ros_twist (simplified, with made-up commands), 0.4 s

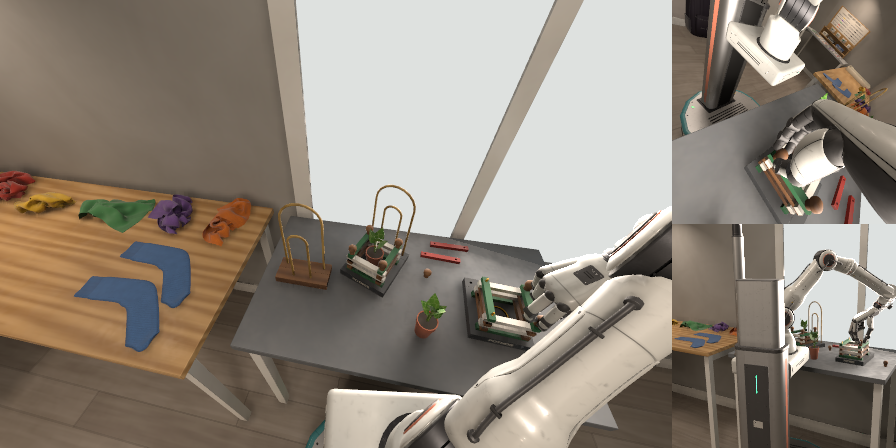R 357 -363 142, -1 1 -100, -26 97 1, 14, tips 20 51 176, 35 83 178, 8 90 178, -14 61 79, -31 59 72. Base. Camera 22 158 792, 71 3 -70, 4 -100 0

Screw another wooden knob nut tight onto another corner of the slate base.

twist: {linear: {x: 0.002, y: 0.001, z: 0.001}, angular: {x: -0.01, y: 0.01, z: 0.10}}
gripper: {position: 0.019}
thumb: {thumb_x: -0.009, thumb_y: -0.037, thumb_z: 0.010}
index: {index_x: 0.006, index_y: 0.022, index_z: 0.006}
middle: {middle_x: 0.000, middle_y: 0.027, middle_z: 0.010}
ring: {ring_x: 0.000, ring_y: 0.000, ring_z: 0.000}
little: {little_x: 0.000, little_y: 0.000, little_z: 0.000}
cmd_vel: {linear: {x: 0.000, y: 0.000}, angular: {z: 0.000}}
